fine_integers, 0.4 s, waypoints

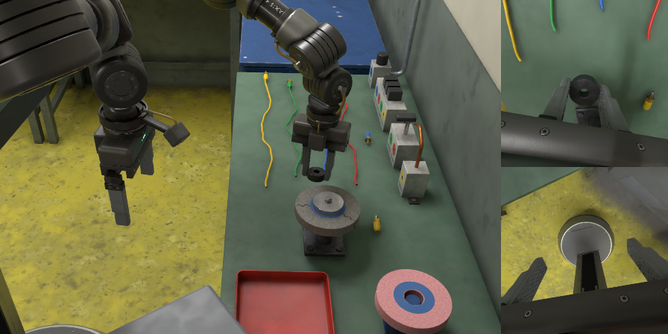R 381 -71 253, 0 0 -100, 0 -100 0, 110. L 656 251 75, -1 -10 -99, 98 -18 1, 37. Camera 657 -711 842, -12 77 -62, 99 16 1
38060,-7128,25314,31413,-5,9,11000,65587,25104,7499,23573,19595,-1057,3702

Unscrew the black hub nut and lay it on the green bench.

38036,-7130,25305,31413,-4,1,11000,65512,25135,2162,24917,19081,-61,3112
